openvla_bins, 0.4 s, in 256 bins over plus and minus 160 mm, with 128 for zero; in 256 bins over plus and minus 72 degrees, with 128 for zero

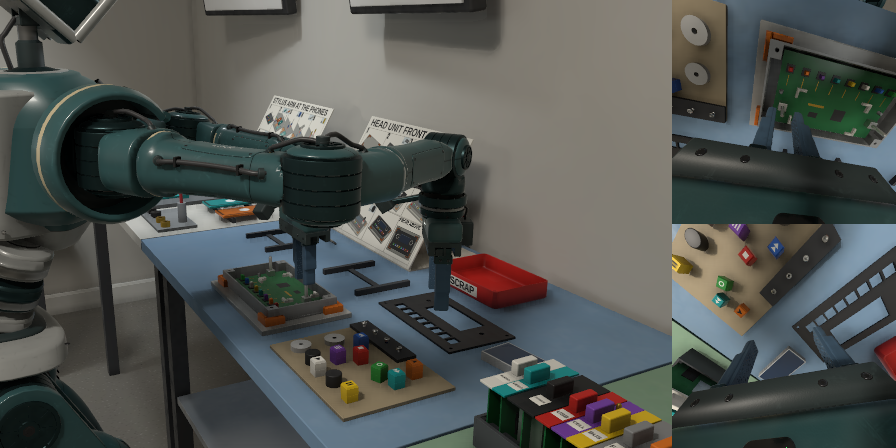R 154 102 1092, -1 96 27, 4 -27 96, 78. L -55 89 1270, 1 96 28, -46 -25 85, 23. Base. Camera 507, 0 -96 -27

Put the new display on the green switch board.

196 148 108 128 192 145 181 92 98 165 128 128 128 54 128 128 128
